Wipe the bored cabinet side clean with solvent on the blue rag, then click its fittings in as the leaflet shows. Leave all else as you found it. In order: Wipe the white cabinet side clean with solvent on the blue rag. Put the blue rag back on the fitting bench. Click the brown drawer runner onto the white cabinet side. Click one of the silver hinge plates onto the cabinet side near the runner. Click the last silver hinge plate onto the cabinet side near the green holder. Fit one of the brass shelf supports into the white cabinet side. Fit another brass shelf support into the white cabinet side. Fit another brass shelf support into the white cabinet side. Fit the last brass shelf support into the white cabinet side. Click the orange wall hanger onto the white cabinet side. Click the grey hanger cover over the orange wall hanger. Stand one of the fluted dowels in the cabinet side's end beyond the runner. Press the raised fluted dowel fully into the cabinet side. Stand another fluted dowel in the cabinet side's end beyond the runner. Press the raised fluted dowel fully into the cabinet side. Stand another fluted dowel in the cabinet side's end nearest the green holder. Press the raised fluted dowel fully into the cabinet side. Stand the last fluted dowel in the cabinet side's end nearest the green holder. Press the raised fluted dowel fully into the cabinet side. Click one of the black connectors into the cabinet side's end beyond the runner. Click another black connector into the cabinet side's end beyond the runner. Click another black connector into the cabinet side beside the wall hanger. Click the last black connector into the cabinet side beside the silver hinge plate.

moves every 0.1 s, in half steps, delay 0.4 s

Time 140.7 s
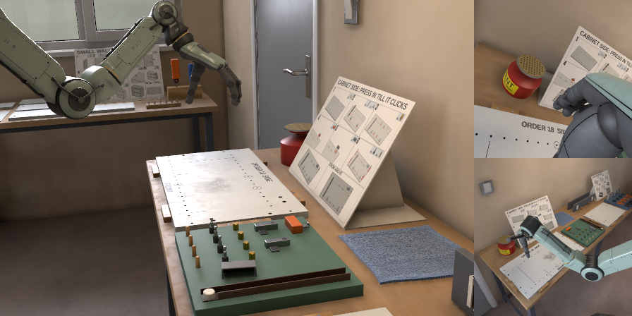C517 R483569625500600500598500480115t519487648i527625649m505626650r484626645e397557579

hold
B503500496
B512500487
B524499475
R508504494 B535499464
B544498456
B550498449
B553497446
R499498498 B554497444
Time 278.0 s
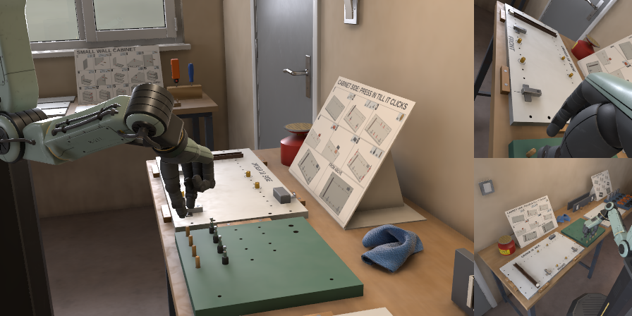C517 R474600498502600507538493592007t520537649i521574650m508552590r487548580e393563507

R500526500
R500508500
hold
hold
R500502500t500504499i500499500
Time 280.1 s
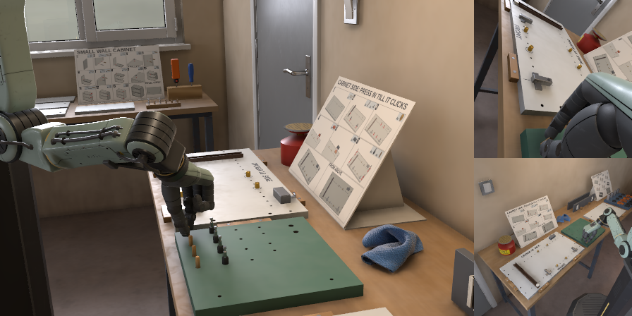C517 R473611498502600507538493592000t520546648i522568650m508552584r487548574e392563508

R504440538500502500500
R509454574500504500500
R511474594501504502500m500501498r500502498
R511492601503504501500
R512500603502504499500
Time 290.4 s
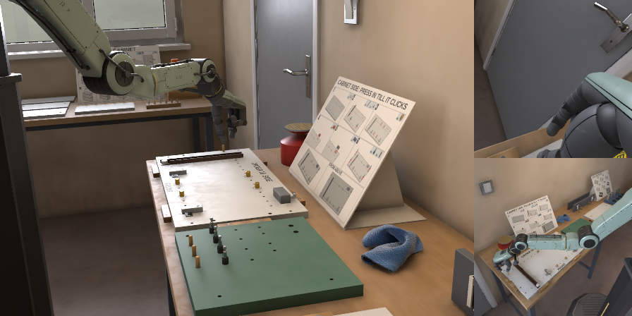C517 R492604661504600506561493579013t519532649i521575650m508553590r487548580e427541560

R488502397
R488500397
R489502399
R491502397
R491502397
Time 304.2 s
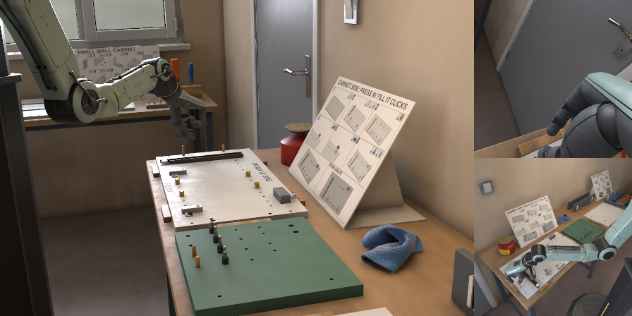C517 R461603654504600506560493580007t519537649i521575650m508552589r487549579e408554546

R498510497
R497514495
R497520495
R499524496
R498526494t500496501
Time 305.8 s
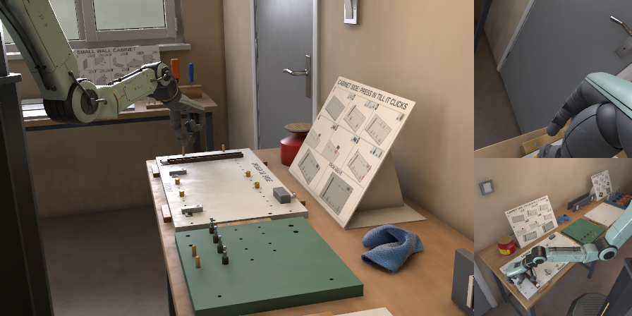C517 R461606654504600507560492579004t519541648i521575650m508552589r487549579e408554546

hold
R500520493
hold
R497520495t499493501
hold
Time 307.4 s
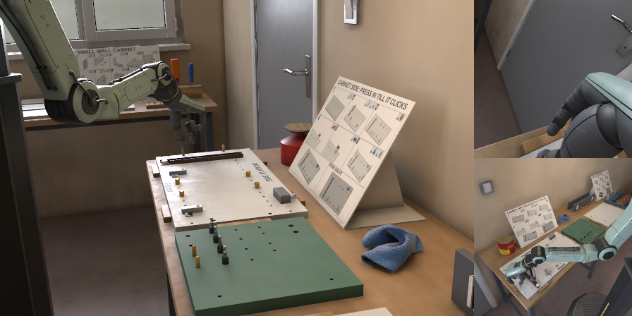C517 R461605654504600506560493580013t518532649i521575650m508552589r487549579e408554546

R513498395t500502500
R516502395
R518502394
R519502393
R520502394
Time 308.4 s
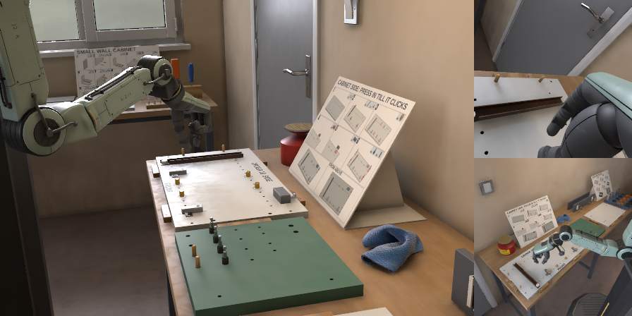C517 R468597606504600507560492580007t519538649i521575650m508552589r487549579e397562514

R521502396
R523502395
R522502393
R521502396
R521502396
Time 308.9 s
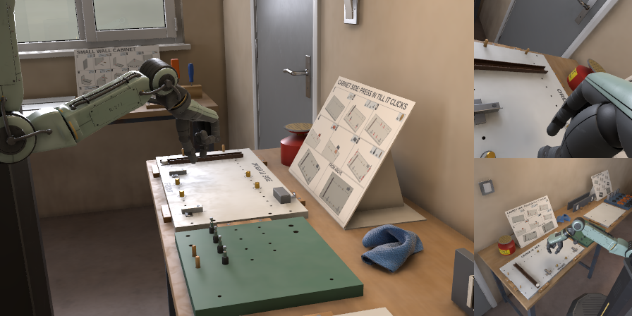C517 R475597577504600507560492580007t519538649i521575650m508552589r487549579e386562505

R523502395
R524502392
R522502393
R521502396
R520502394
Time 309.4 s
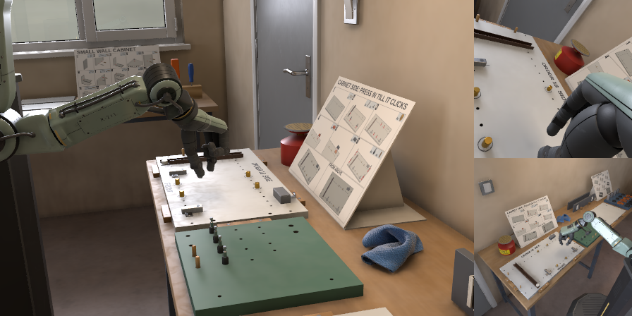C517 R481597548505600507560491580007t519538649i521575650m508552589r487549579e381562506

R515502393
R509500392
R502500392
R489500394
R478502396
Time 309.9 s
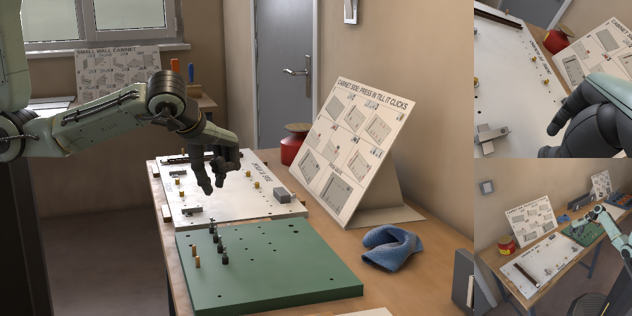C517 R487597519505600507560491580007t519538649i521575650m508552589r487549579e388563509

R468502399
R462502405
R471510428
R481516455
R491512480
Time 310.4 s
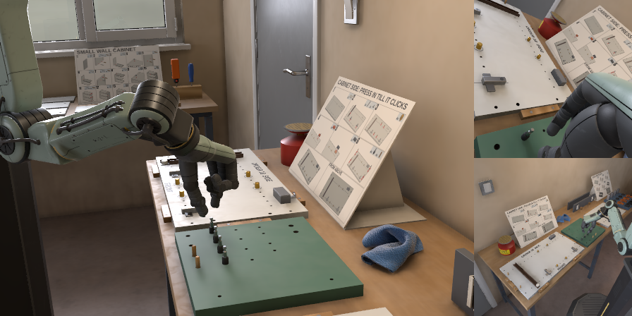C517 R484597490505600507560491580007t519538649i521575650m508552589r487549579e396562505

R498504494498500501500
hold
hold
hold
hold
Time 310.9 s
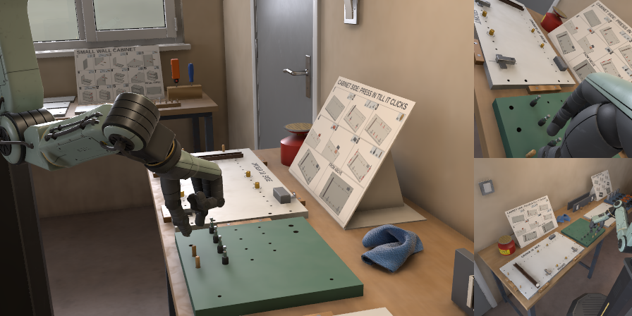C517 R479600476505600506560492580007t519538649i521575650m508552589r487549579e399562501

hold
R502498499
hold
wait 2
R498522501
R496544501
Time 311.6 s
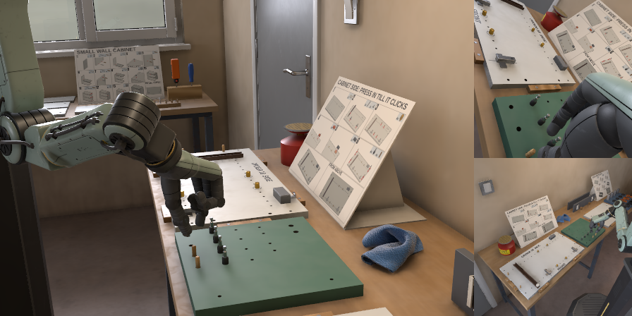C517 R479600476505600506560492580007t519538649i521575650m508552589r487549579e399562501

R497548499
R500544500
R498526501
hold
hold
R500500500
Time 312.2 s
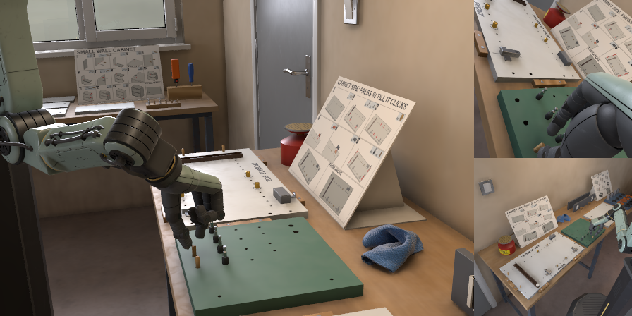C517 R478607476504600506560492580007t519538649i521575650m508552589r487549579e398562501

Rt500502500i500499500
R502502499t500505500i500496500
R502504499t500505500
R500502500t500505500i500496500
Rt500505500i500495500
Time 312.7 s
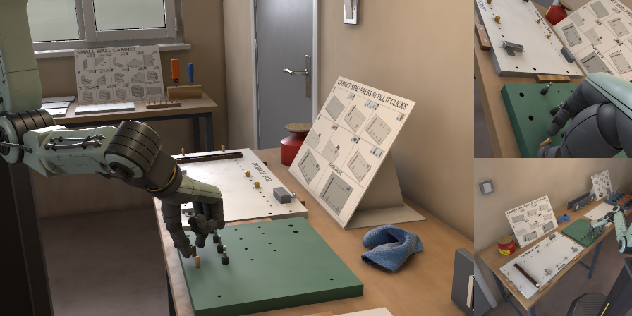C517 R478610476505600506560492580007t519538649i521575650m508552589r487549579e398562502

Rt500505500i501495500
Rt500505500i501495500
Rt500503499i500497499
Rt501506497i501494497m500500497r500500498
Rt501510496i501490496m500499496r500500496
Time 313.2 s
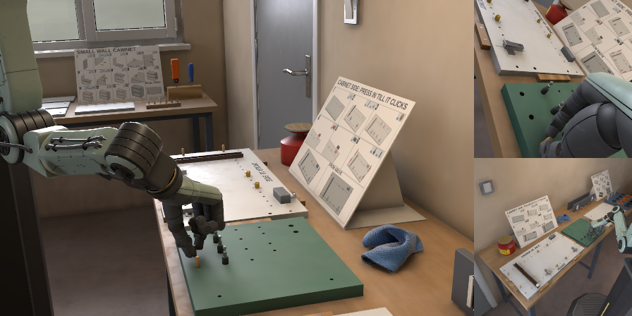C517 R478611476505600506560492580000t519545649i521570650m508552589r487549579e398562502

hold
Rm500500496r500500497
Rm500500496r500500497
R500498500m500500496r500500497
R500490500m500500496r500501497
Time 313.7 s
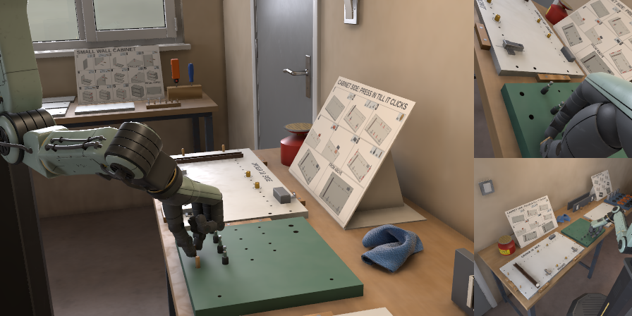C517 R478611476505600506560492580000t519546648i522568650m508552586r487549576e398562502

R500476500t502510497m500500496r500501497
R500456500
R503440505m500501497r500501497
R523440528
R543452553
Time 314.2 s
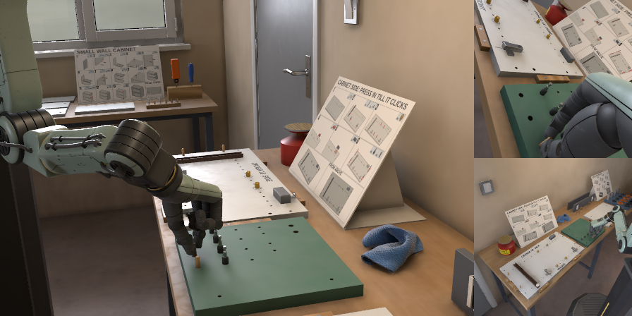C517 R478609476505600506560492579000t519546648i522568650m508552580r487549572e398562502

R554472570m500501499r500501499
R562492577
R563500578
R563500578
R561500579
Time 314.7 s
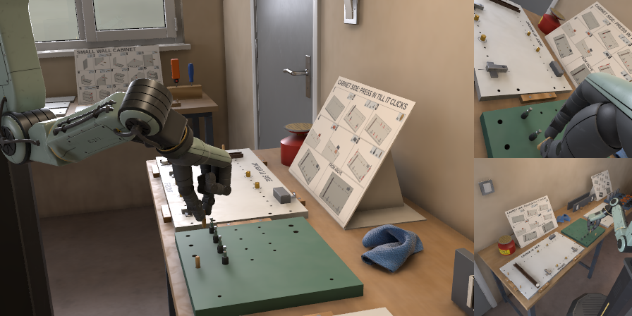C517 R485595484504600506560493580000t519546648i522568650m508553577r487551568e400562501

R562500581
R564500580
R563504578
R557522573
R550538563
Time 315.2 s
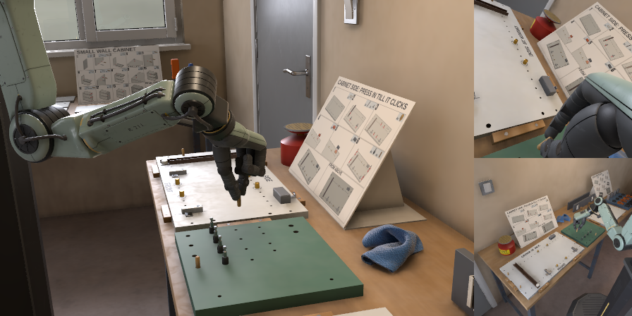C517 R502595506504600506560493580000t519546648i522568650m508554576r487551568e406561502

R530550538
R511550512
R498532501
hold
hold
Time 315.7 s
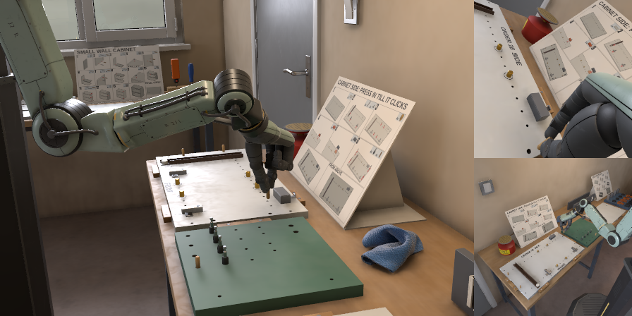C517 R517600526504600506560493580000t519546648i522568650m508554576r487551568e416560505

hold
R500508500
R497516499
R497514499
R500508500
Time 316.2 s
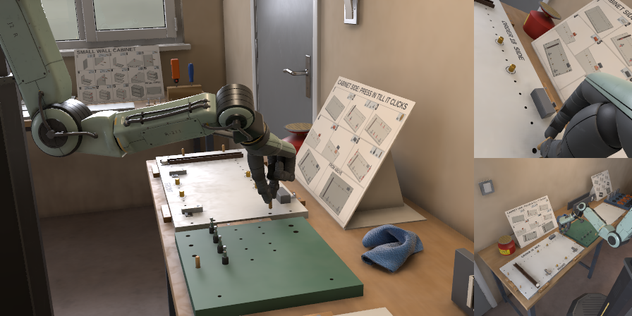C517 R517606526504600506560492580000t519546648i522568650m508554576r487551568e415560505

R500506500
R500506500
R500504500t503509497i501492497
hold
hold
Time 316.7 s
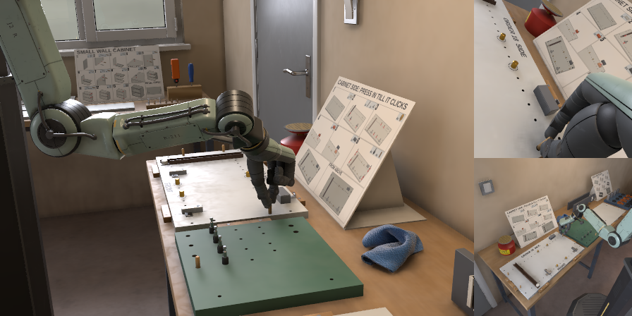C517 R517609526505600506560492580000t519546648i522568650m508554576r487551568e415560505

R500502500t501505499i501496499
R503502501t499500500i500499500
Rt500499500i500501500
R500500500t500499500
Rt500499500i500501500
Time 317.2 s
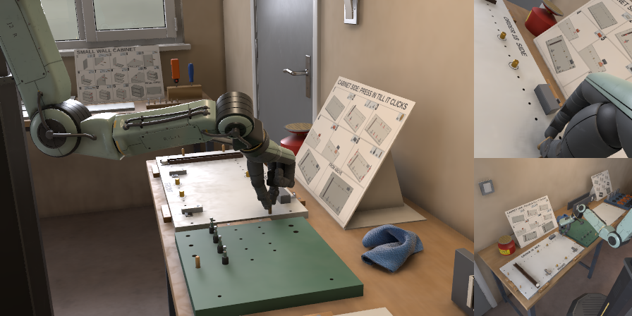C517 R517609526505600506560492580000t520546648i522568650m508554576r487551568e415560505

R500494500t500499500i500501500
R500474500t500495500i499505500m500500501r500500501
R504456502t500494500i499505500m500501504r500498505
R516468513m500499508r500499506
R527490525m500499505r500499506
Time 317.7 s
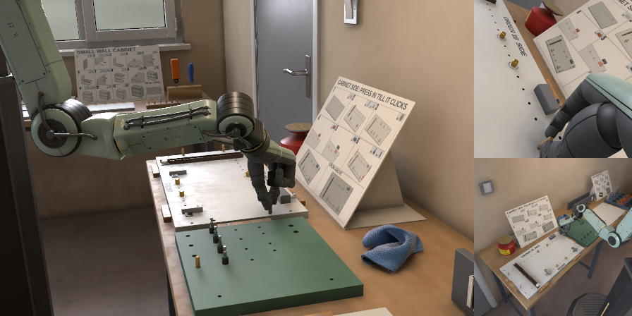C517 R517609526505600506560492580000t519544649i522570650m508554576r487551568e415560505

R521502520m499499507r500499506
Rm500498505r500498505
Rr500499504
Rm500500503
hold
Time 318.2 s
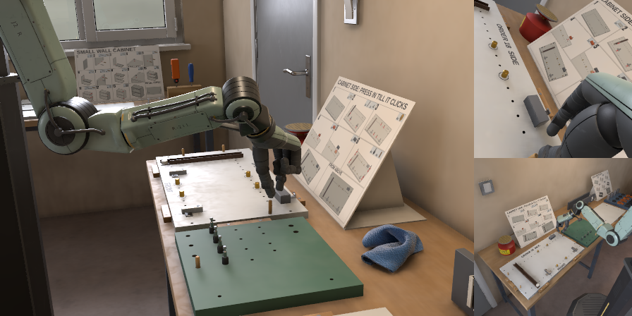C517 R521603530505600506560492580007t519538649i521575650m508553583r487550575e418559505

hold
R501504502
R501506502
R500508500
R499508498
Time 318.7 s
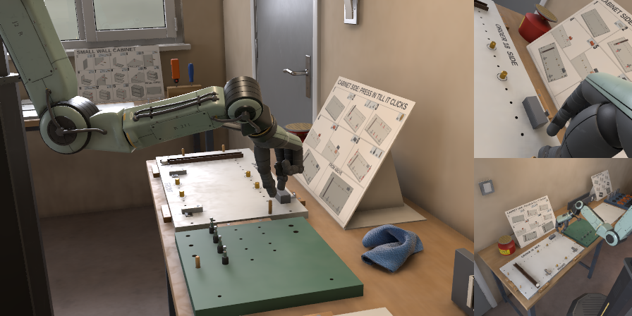C517 R521603530505600506560492580006t519538649i521575650m508552589r487549580e419559506

R499508498
R497508499
R496514498t501499500
R496518498
R497520499t501497501
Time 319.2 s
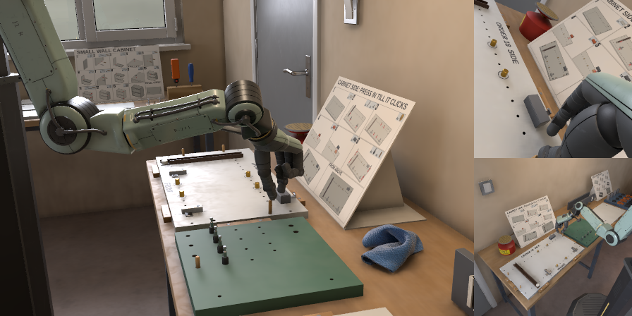C517 R521605530505600506560492580006t519538648i521575650m508552589r487549580e419559506

R496524501t500495501
R496526501t500494502
Rt500492502
Rt500491503
Rt500490503
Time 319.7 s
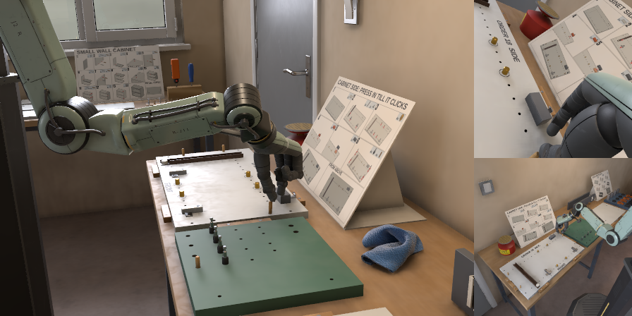C517 R521606530505600506560492579003t520542647i521575650m508552589r487549580e419559506

Rt500489503
Rt500488503
R498524501t500487504
R497524502t500487504
R496516501t500490502
hold
R495518496
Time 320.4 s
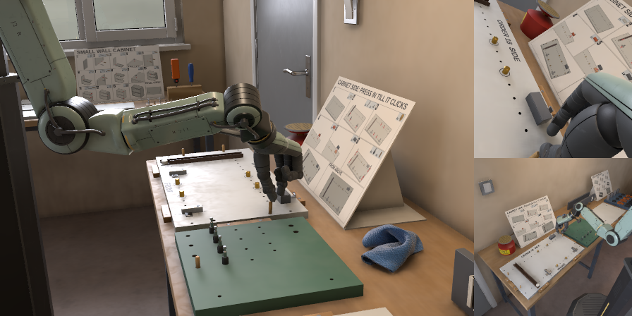C517 R521606530505600506560492579003t520542647i521575650m508552589r487549580e419559506

R498518497
R499518498
hold
hold
Rt499492501
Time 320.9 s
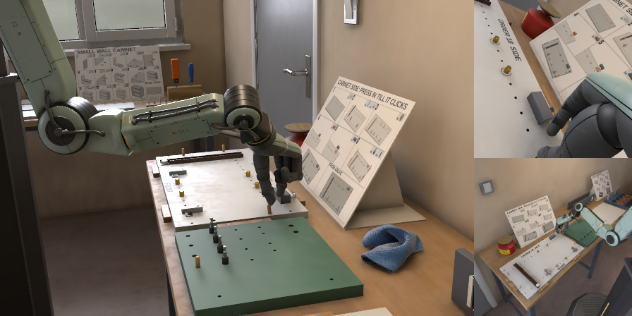C517 R521607530505600506560493580008t520537649i521575650m508552589r487549580e418559506

Rt498493501
hold
R497516499
hold
R498512501
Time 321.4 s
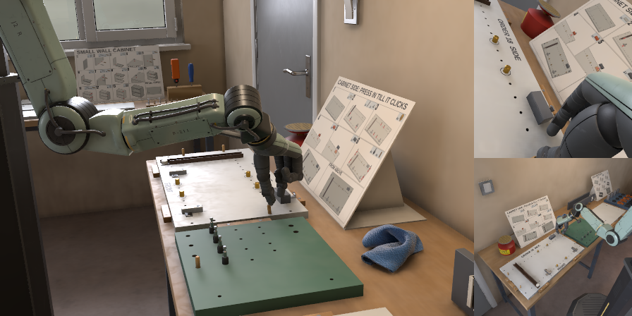C517 R521607530505600506560493579008t520536649i521575650m508552589r487549580e419559506

R501500502t498494502
R503484501
R502464499t499498501
R492456488t501505499
R473462460t501506498
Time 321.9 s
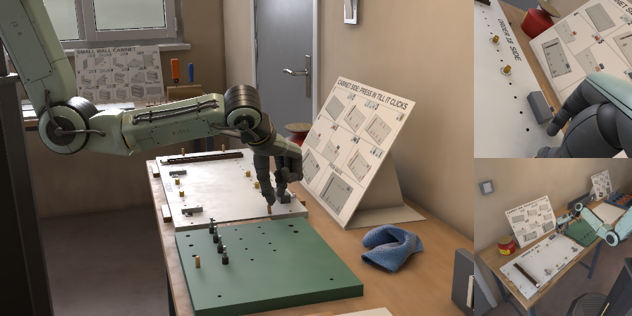C517 R521607530504600506560493579008t520536649i521575650m508552589r487549580e419559506

R458476434t501505498
R453490420
R449498418
R449500418
R451502420
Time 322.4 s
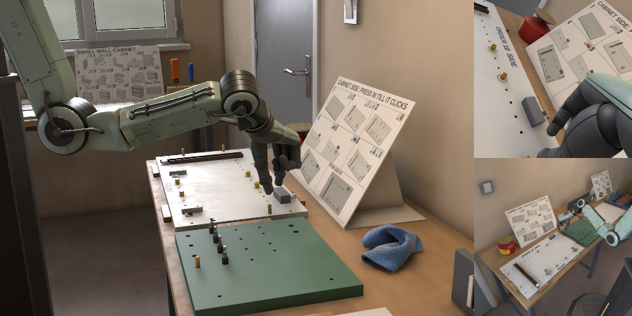C517 R518599526505600506560492580009t519535650i521575650m508552589r487549580e417559505

R449502418
R449502418
R449502418
R449502418
R449502418
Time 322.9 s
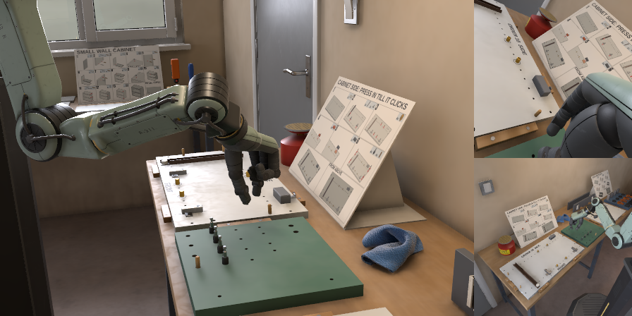C517 R505597504506600507560491579007t519537648i521575650m508552589r487549580e409561501

R449500418
R449500418
R456504428
R471514450
R484516472
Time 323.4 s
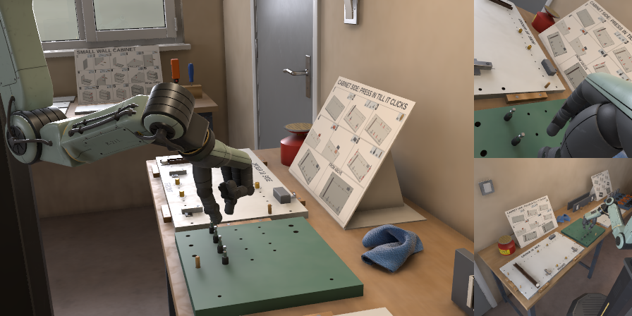C517 R491597481506600507560491579007t519537648i521575650m508552589r487549580e405561498

R493510490
hold
hold
hold
R500522500
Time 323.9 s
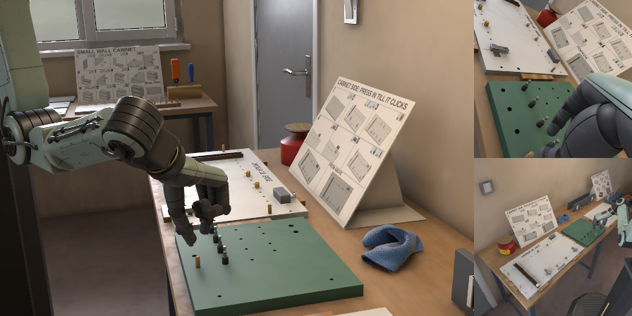C517 R481599465505600507560491579007t519537648i521575650m508552589r487549580e405561494

R498544501
R498548501
R499542498
R497526499
hold
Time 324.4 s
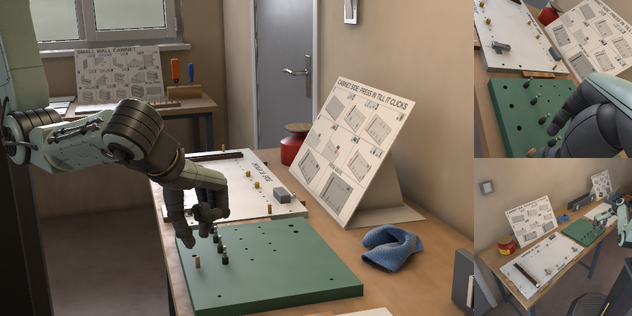C517 R481602464505600506560492580007t519537648i521575650m508552589r487549580e405561494

R500500500
hold
Ri500499500
R500502500t500504500i500495500
hold
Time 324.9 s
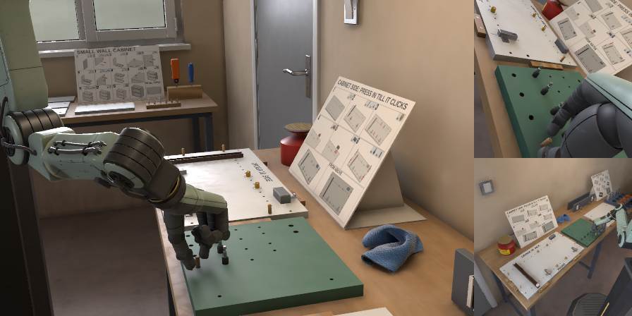C517 R481610464505600506560492580007t519537648i521575650m508552589r487549580e404561495

R500502500t500504500i501495500
Rt500504500i501495500
Rt500504500i501495500
Rt500504500i500495500
Rt500501500i500498500
Rt501504499i501495498m500500499r500500499
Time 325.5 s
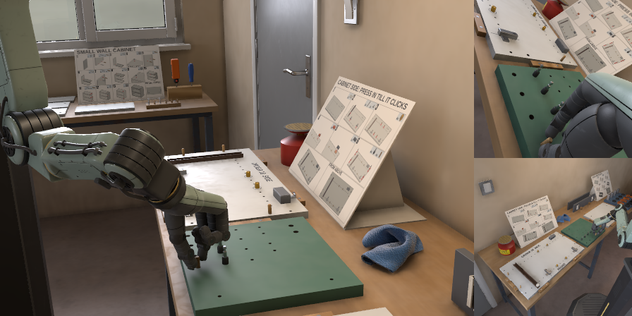C517 R481611464505600506560492580001t519541648i522570650m508552589r487549580e404561495

Rt501508497i502491496m500500496r500500496
Rt501510496i502490496
Rt501510497i501490497m500500496r500500496
Rm500500496r500500497
R500498500m500500496r500500497
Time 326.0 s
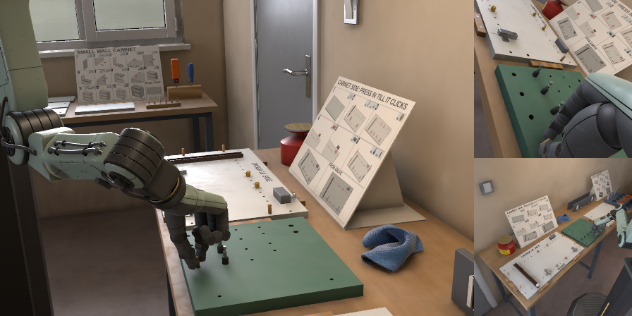C517 R481611464505600506560492580000t519543649i522566650m508552589r487549579e404561495

R500490500m500500496r500501497
R502476499
R500454500t502510497m500500496r500501497
R500438507
R504440538m500501497r500501497
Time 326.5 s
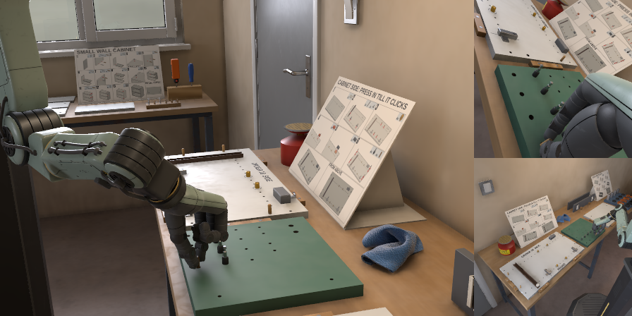C517 R481611464505600506560492580000t519544648i522565650m508552582r487549573e404561495

R508454572
R511474594
R512492603m500501499r500501499
R510500604
R509502603
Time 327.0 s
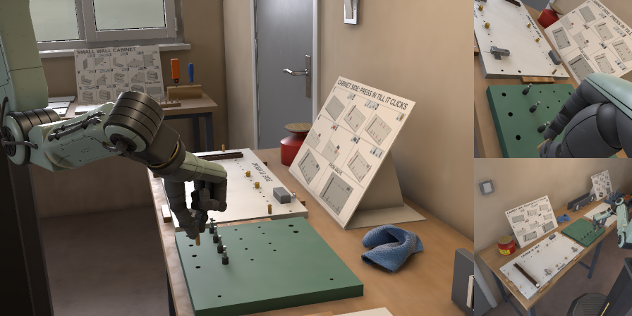C517 R481597470505600506560493580000t519544648i522565650m508553577r487550569e404561496

R511502601
R512504603
R510520597
R508536586
R504548553
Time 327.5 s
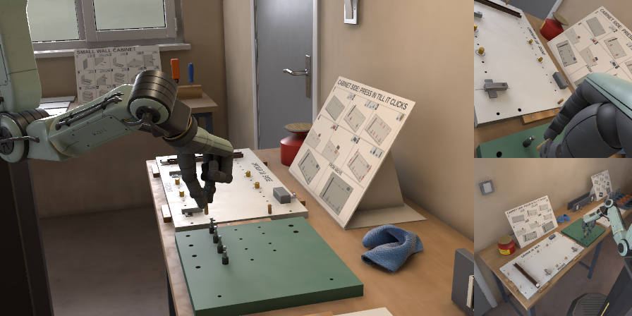C517 R484595498504600505560494580000t519544648i522565650m508554576r487552567e395563506

R501550519502502499500
R499534503
hold
hold
hold
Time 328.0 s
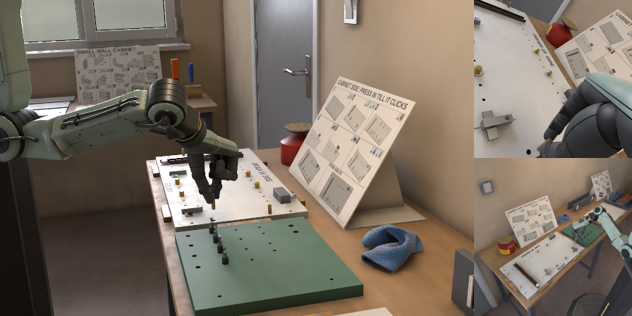C517 R486603519504600505560493580000t519544648i522565650m508554576r487552567e388563509

R499508503
R499516506
R499514506
R501508502
R500506500
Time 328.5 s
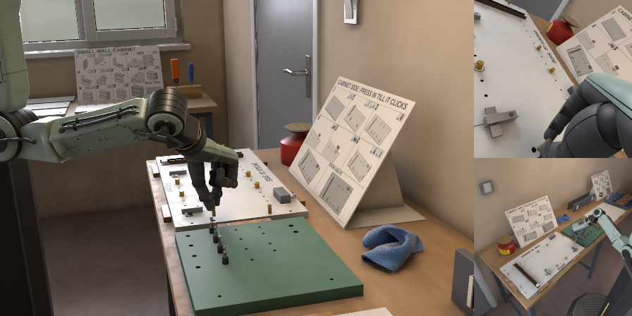C517 R486606519504600506561493579000t519544648i522565650m508554576r487552567e387563509

R499506498
R499506498
hold
hold
Rt502507498i501493498
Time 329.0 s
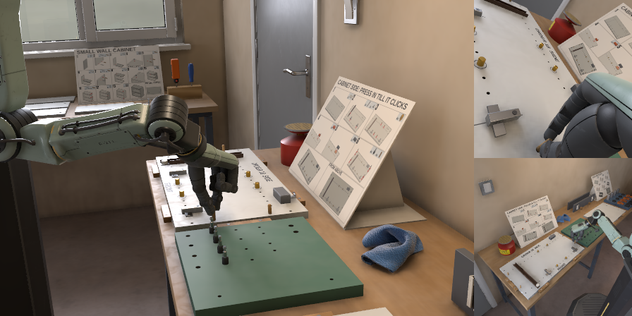C517 R486609520504600506561493579000t519544648i522565650m508554576r487552567e386562509

Rt501503499i501498499
R499502498t500499500i500501500
hold
R500498500t500499500
R500492500t500499500i500501500
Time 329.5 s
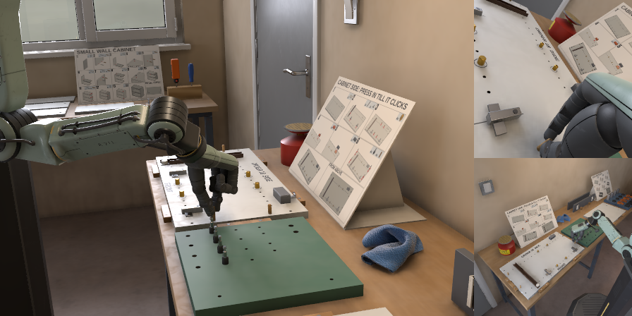C517 R486609520504600506561493579000t519544648i522566650m508554576r487552567e386562509

R500474500t500497500i499503500
R504458502t501493500i499509499m500498503r500499503
R516470513t501495500i499507500m500499504r500497507
R528490524t500498500m500499509r500497508
R521500517t500501500m500501506r500498507
